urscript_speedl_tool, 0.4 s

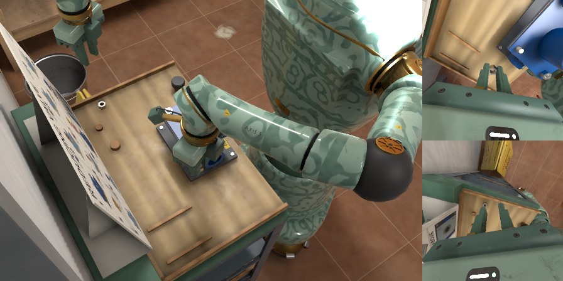R -254 752 704, 0 100 1, 45 -1 89, 27. L 8 767 425, 0 100 0, 54 0 84, 16. Base. Camera 898, 4 84 53, 100 -4 0

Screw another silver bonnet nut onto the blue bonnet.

speedl(in_tool([0.000, 0.000, 0.000, 0.00, 0.00, 0.00]), a=5) # right
rq_move(193) # right
speedl(in_tool([0.076, 0.044, -0.054, 0.01, 0.01, -1.99]), a=5) # left
rq_move(255) # left
set_base([0.000, 0.000, 0.000])
